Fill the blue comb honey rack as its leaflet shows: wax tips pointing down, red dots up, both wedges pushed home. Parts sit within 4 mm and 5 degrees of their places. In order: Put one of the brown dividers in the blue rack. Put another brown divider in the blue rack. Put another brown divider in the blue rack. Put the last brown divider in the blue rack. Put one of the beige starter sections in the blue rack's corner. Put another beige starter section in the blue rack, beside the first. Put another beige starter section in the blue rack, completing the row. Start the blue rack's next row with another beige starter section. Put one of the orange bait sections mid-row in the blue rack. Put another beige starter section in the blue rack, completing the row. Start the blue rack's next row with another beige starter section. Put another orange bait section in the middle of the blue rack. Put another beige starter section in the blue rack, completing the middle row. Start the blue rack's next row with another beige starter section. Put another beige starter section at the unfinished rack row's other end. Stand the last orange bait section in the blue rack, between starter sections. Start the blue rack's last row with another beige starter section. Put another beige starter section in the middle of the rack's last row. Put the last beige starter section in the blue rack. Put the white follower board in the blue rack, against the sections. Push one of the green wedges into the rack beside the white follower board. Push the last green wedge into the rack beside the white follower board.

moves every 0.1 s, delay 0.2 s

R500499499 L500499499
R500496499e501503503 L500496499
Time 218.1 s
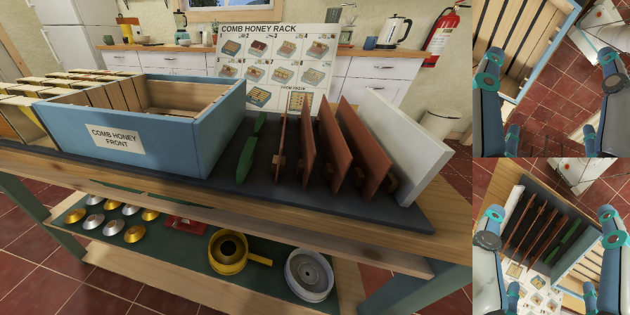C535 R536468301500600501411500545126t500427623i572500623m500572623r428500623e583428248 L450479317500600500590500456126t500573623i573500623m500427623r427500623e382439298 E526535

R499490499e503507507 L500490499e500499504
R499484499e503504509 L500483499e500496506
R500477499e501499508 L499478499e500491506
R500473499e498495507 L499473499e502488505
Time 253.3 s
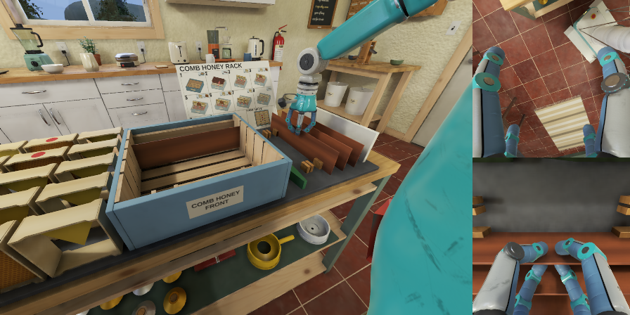C534 R555570387500600500538500592013t500487623i514500624m500514624r486500623e588476338 L395480205500600501569500572126t500573623i573500623m500427623r427500623e387453139 E454534

Rt500505500i494500500m500494500r506500500
Rt500500499i498500499m500499499r506500499
Rt500510494i485500491m500484490r514500491
Rt500519487i473500479m500471478r526500480
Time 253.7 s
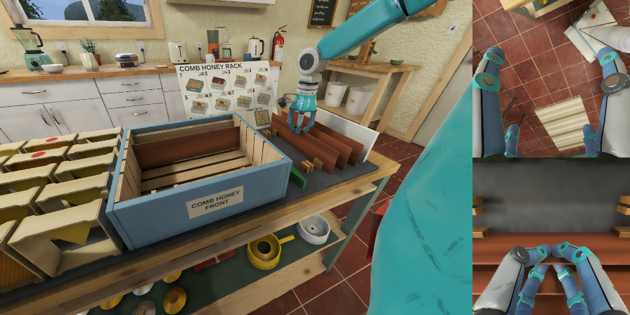C534 R555570387500600500538500592005t500491624i509500625m500510625r490500624e588476338 L395480205500600501569500572126t500573623i573500623m500427623r427500623e387453139 E454534

Rt500526480i465500468m500464468r533500469
R501494500t500524481m500466469r532500471
R501487500i467500470m500467470
R500474500t500523482
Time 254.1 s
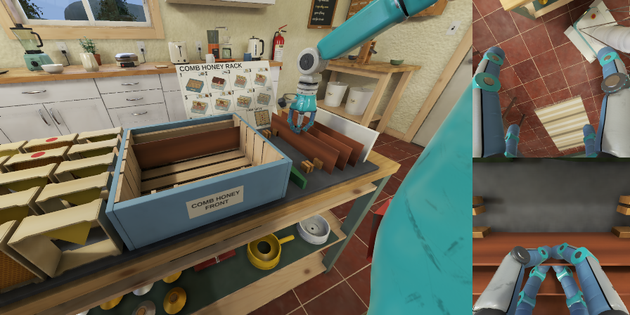C534 R555570387500600500538500592001t500493622i507500623m500507623r493500622e588475338 L395480205500600501569500572126t500573623i573500623m500427623r427500623e387453139 E454534

R500460499
R500451500
R500448500
R498450499
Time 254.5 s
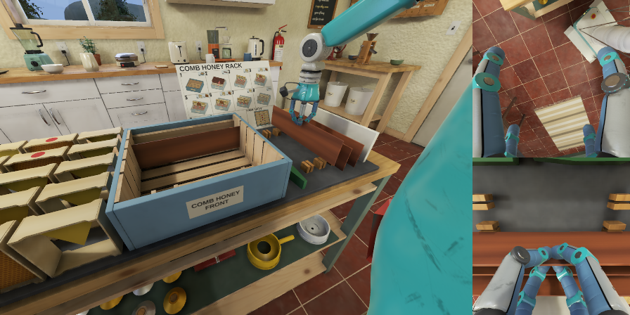C534 R555557388500600500538500592001t500493622i507500623m500507623r493500622e592467335 L395480205500600501569500572126t500573623i573500623m500427623r427500623e387453139 E454534

R494454497
R489464495500496500500
R484480493500490500500
R479491492499485499500
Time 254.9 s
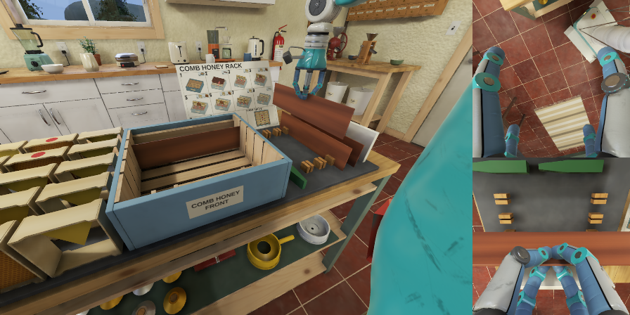C534 R553536387500600500537500593001t500493622i507500623m500507623r493500622e595460333 L395480205500600501569500572126t500573623i573500623m500427623r427500623e387453139 E454534

R472497489499483499500
R468498488500483500500e486500508
R467499487500482500500e485500508
R467499486500482500500e486506508
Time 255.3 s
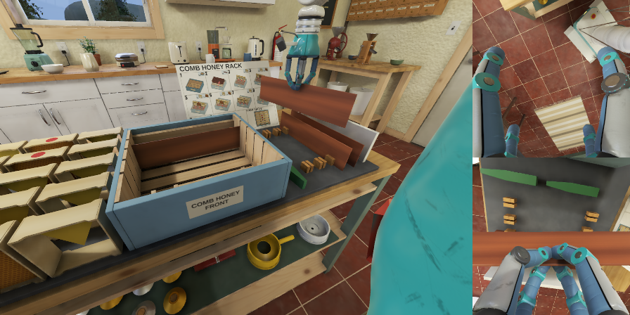C534 R542533383501600499516500599001t500493622i507500623m500507623r493500622e591460335 L395480205500600501569500572126t500573623i573500623m500427623r427500623e387453139 E454534

R468499486500482500500e484508509
R468499487500482500500e482507509
R467498487500483500500e480506509
R467498486500483499500e480506508
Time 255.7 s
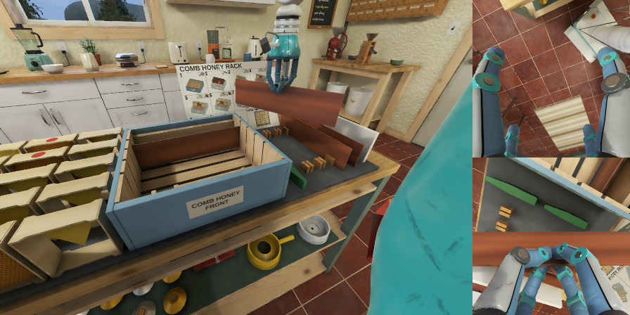C534 R527533377501600500488500599001t500493622i507500623m500507623r493500622e584463339 L395480205500600501569500572126t500573623i573500623m500427623r427500623e387453139 E454534

R468498487500482500500e478505508
R467499487499482500500
R468499487499482500500
R467498486500482500500
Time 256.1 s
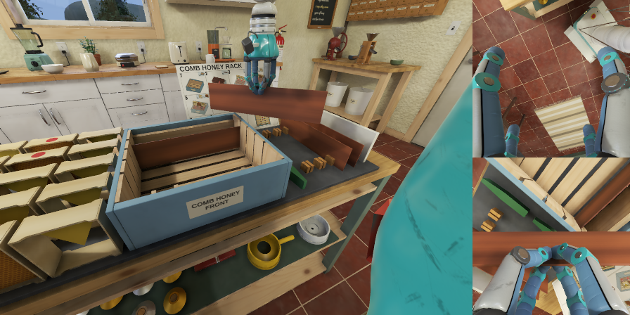C534 R513533372502600500462501592001t500493622i507500623m500507623r493500622e574465342 L395480205500600501569500572126t500573623i573500623m500427623r427500623e387453139 E454534

R468498487500483500500
R468498487500483500500
R467498487500482500500
R467499486500482499500
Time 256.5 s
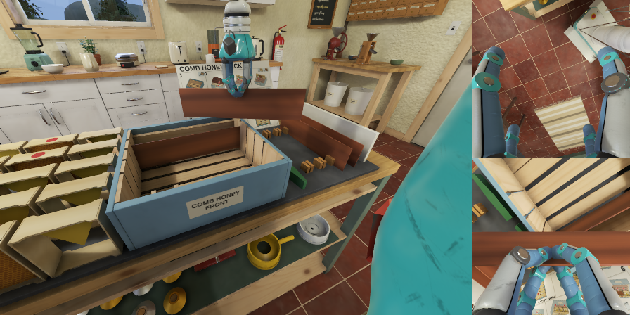C534 R498533366503600500438502579001t500493622i507500623m500507623r493500622e563468345 L395480205500600501569500572126t500573623i573500623m500427623r427500623e387453139 E454534

R467499486500482500500t500522483m501467470
R468499486500482500500
R469498487500483500500e470502499
R472499489500485500500e472499498
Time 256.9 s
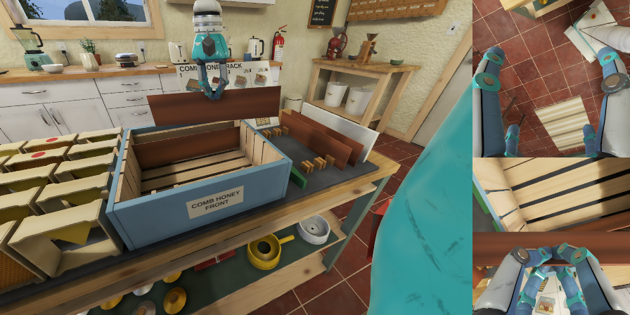C534 R483533360503600501419502558001t500493622i507500623m500507623r493500622e550471345 L395480205500600501569500572126t500573623i573500623m500427623r427500623e387453139 E454534

R479501491500487500500e479502497
R487505494500491500500
R493509496
R497509498
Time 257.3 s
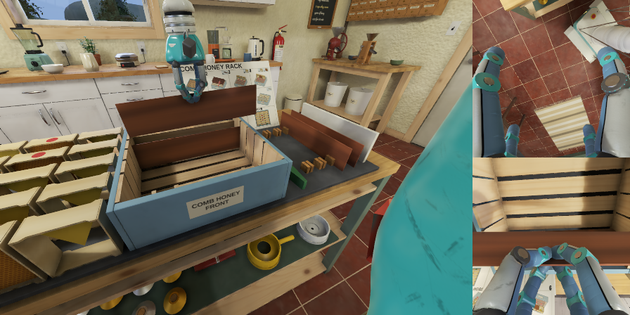C534 R472534356504600501408503539001t500493622i507500623m500507623r493500622e540472344 L395480205500600501569500572126t500573623i573500623m500427623r427500623e387453139 E454534

hold
Rm501467470
Rm501467470
Rm501467470
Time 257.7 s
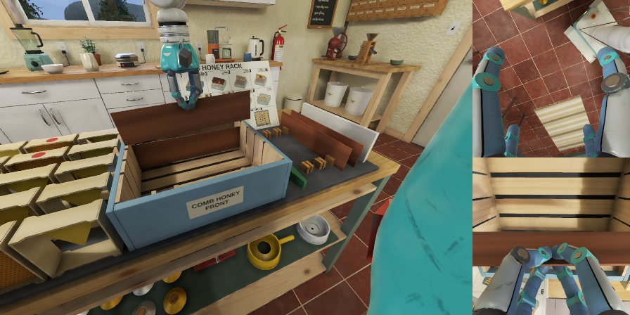C534 R470537356504600501408503538001t500493622i507500623m500507623r493500622e539473344 L395480205500600501569500572126t500573623i573500623m500427623r427500623e387453138 E454534

R500499499501500500500t501522483m501467470
R500499499502500501500t501522483m501467470
R500499499502499502500m501467470
R501500499m501467470
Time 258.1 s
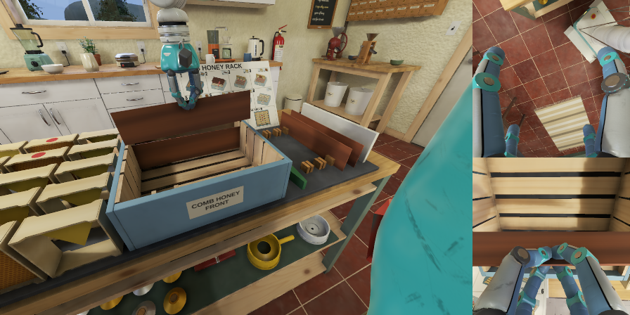C534 R470537355504600502408503538001t500493622i507500623m500507623r493500622e539473344 L395480205500600501569500572126t500573623i573500623m500427623r427500623e387453138 E454534

R501501499501500501500m502467470
R501504500i467500469m502467470
R501506500m502467470
R500507499m502467470
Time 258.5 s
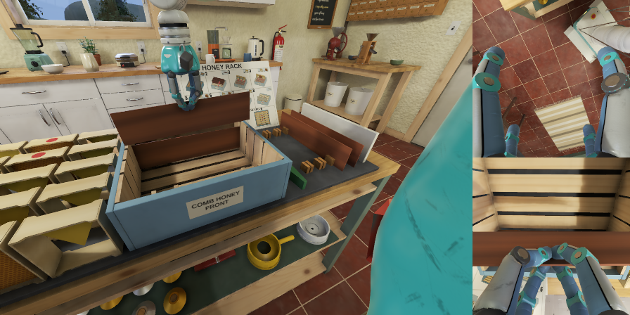C534 R470538355502600504407500538001t500493622i507500623m500507623r493500622e540474344 L395480205500600501569500572126t500573623i573500623m500427623r427500623e387453139 E454534

R499505498m502467470
R498503498m502467470
R498501498m502467470
R499501499500500501500m502467470
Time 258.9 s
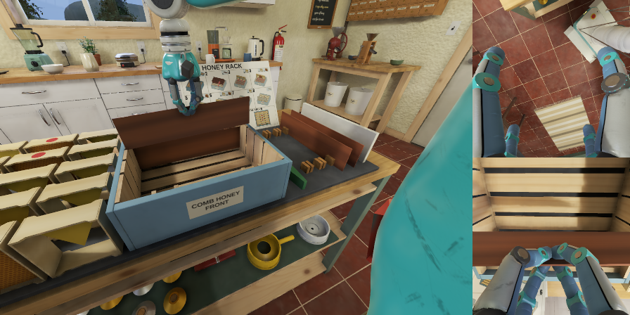C534 R470541355502600504407500538001t500493622i507500623m500507623r493500622e539475344 L395480205500600501569500572126t500573623i573500623m500427623r427500623e387453138 E454534

R500502500499500502500t501522484m502467470
R501503499499500502500m502467470
R501505499499500502500m502467470
R501506500t501522483m502467470
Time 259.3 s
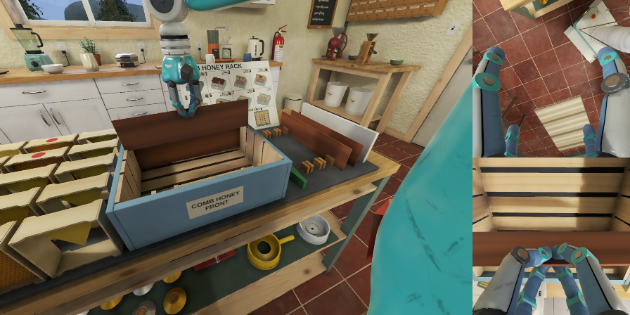C534 R469543355500600504407499538001t500493622i507500623m500507623r493500622e540476344 L395480205500600501569500572126t500573623i573500623m500427623r427500623e387453139 E454534

R501507500500500502500t501522483m502467470
R502510500t501522483m502467470
R502516499t501522483m502467470
R501526499m502467470
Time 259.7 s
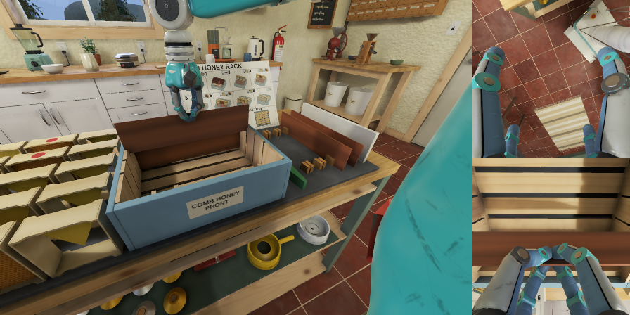C534 R470546355498600503407497538001t500493622i507500623m500507623r493500622e541479344 L395480205500600501569500572126t500573623i573500623m500427623r427500623e387453138 E454534

R501531500t501522483m502467470
R501534500t501522484m502467470e493515497
R501529499t501522484m502467470e494513497
R501519499t501522484m502467470
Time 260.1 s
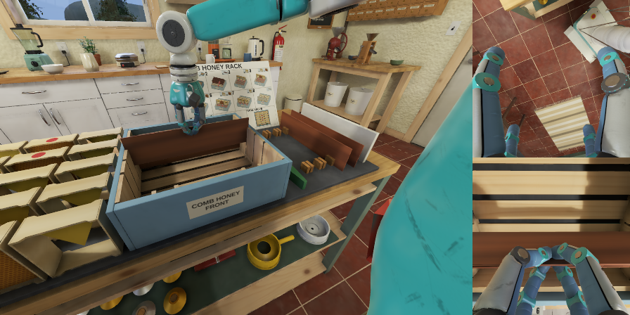C534 R470558355498600503407497538001t500493622i507500623m500507623r493500622e540485343 L395480205500600501569500572126t500573623i573500623m500427623r427500623e387453138 E454534

R501509499t500512493i481500487m501481487r518500488
R501503499t500500499i499500500m500499500r501500500
Rt500499500i501500500m500501500r499500500
Rt500498500i503500500m500502500r498500500
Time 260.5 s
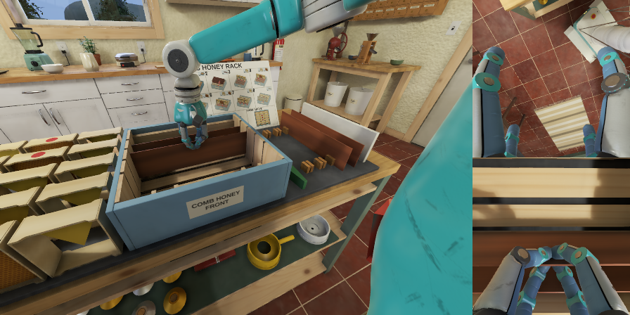C534 R470566356498600503407497537001t500493622i508500623m500507623r492500622e539488342 L395480205500600501569500572126t500573623i573500623m500427623r427500623e387453139 E454534

Rt500497499i503500499m500503499r497500499
Rt500492499i508500499m500508499r492500499
Rt500491500i509500500m500509499r491500500
Rt500493501i507500501m500508500
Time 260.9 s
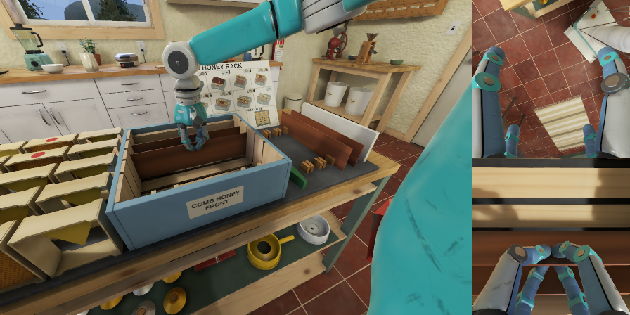C534 R470566355498600503407497538010t500488622i512500622m500512623r488500622e539488342 L395480205500600501569500572126t500573623i573500623m500427623r427500623e387453139 E454534

Rt500497501i503500501m500504501r496500501
Rt500500501m500501501r499500501
hold
Rm500499500r501500500
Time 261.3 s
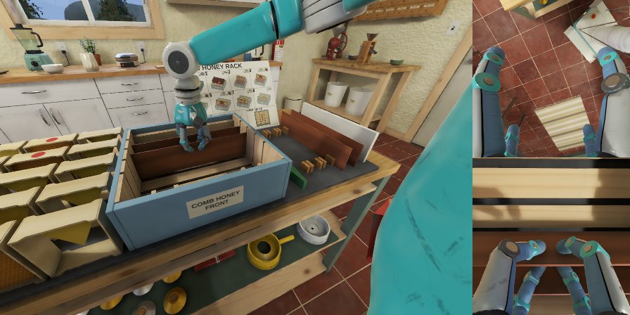C534 R470566355498600503407497538024t500482623i518500623m500519623r481500623e539488342 L395480205500600501569500572126t500573623i573500623m500427623r427500623e387453139 E454534

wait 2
R500490500
R500480500
R501467500
R504458501t500498500i502500500m500502500r498500500
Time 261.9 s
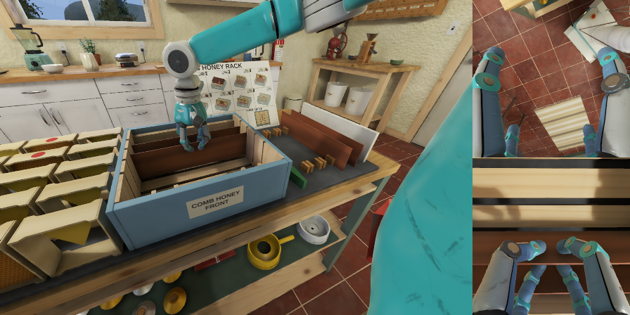C534 R470564356497600503407496538022t500482623i518500623m500518623r482500623e539486343 L395480205500600501569500572126t500573623i573500623m500427623r427500623e387453139 E454534

R510464503500502500500
R516478505500506500500
R523489508499511499500
R528495511499515499500
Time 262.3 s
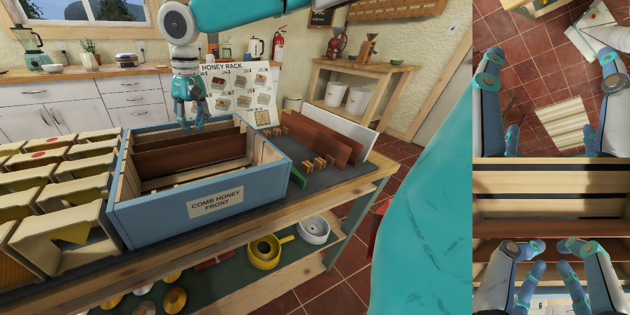C534 R473549357497600503408496540025t500481623i519500623m500519623r481500623e545479345 L395480205500600501569500572126t500573623i573500623m500427623r427500623e387453139 E454534

R533498513499517500500
R537499513500518500500e530492501
R538500514500518500500e531491499 Le500500500
R538499514499518500500e529493498
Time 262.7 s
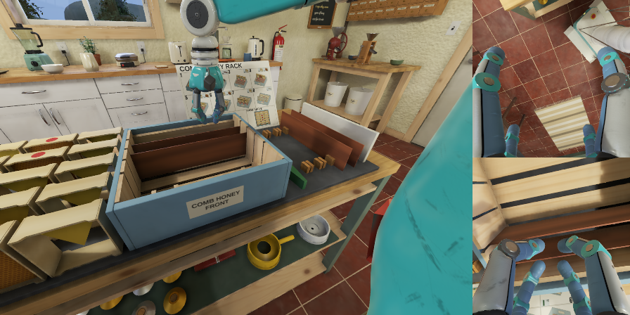C534 R486547362498600503420497560026t500480623i520500623m500520623r480500623e557476345 L395480205500600501569500572126t500573623i573500623m500427623r427500623e387453139 E454534

R538499514499518500500
R538500514500517500500
R537498515500517500500
R537499514499518500500
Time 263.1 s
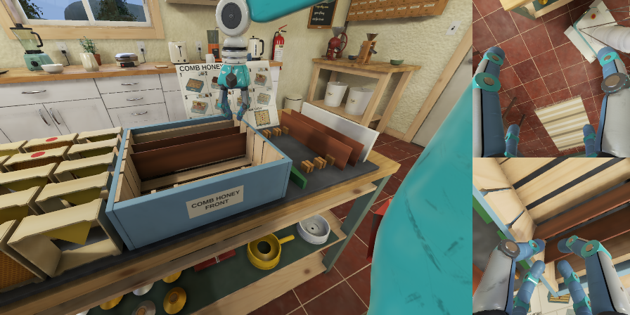C534 R503548368499600502440498580026t500480623i520500623m500520623r480500623e570472344 L395479205500600501569500572126t500573623i573500623m500427623r427500623e387453139 E454534

R538499514499518500500
R538499514500518500500
R538499515500518500500
R538499514500517500500
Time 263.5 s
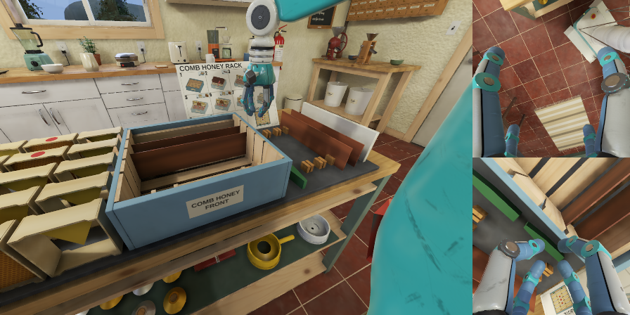C534 R520548374499600502463498593026t500480623i520500623m500520623r480500623e581470341 L395479205500600501569500572126t500573623i573500623m500427623r427500623e387453139 E454534

R538499514500517500500
R538499514499518500500
R538499515499518500500
R537499514500518500500
